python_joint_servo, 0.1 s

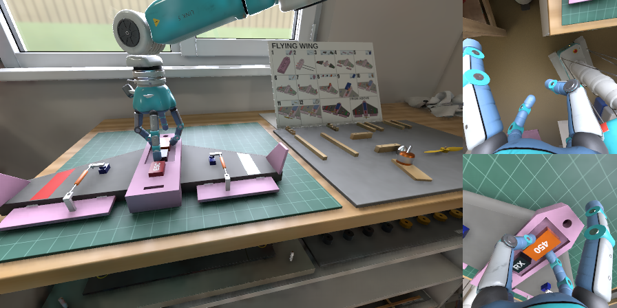R joints 88 31 -92 56 -80 75 -25, 586 -165 48, -1 -1 -100, -41 -91 1, 26, tips 0 -18 123, 85 0 116, 0 21 123, -86 0 117. L joints 116 72 -108 119 -69 70 -16, 398 253 196, 0 0 -100, 24 -97 0, 26, tips 0 20 123, 96 0 108, 0 -19 123, -93 0 111. Torso joints 413. Base. Head -36 28. Camera 152 -53 233, 72 -52 -46, -58 -81 0
right.servo_j([1.528, 0.537, -1.598, 0.983, -1.389, 1.303, -0.432])
right.gripper.move(0.026)
right.move_thumb(0.000, -0.018, 0.123)
right.move_index(0.085, 0.000, 0.116)
right.move_middle(0.000, 0.021, 0.123)
right.move_ring(-0.086, 0.000, 0.117)
left.servo_j([2.021, 1.257, -1.879, 2.076, -1.198, 1.226, -0.276])
left.gripper.move(0.026)
left.move_thumb(0.000, 0.020, 0.123)
left.move_index(0.096, 0.000, 0.108)
left.move_middle(0.000, -0.019, 0.123)
left.move_ring(-0.093, 0.000, 0.111)
torso.move(0.413)
base.move(0.000, 0.000, 0.000)
head.move(-0.621, 0.481)

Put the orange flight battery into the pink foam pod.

right.servo_j([1.527, 0.536, -1.598, 0.982, -1.389, 1.302, -0.432])
right.gripper.move(0.024)
right.move_ring(-0.086, 0.000, 0.116)
left.move_middle(0.000, -0.020, 0.123)
left.move_ring(-0.096, 0.000, 0.108)
head.move(-0.619, 0.481)
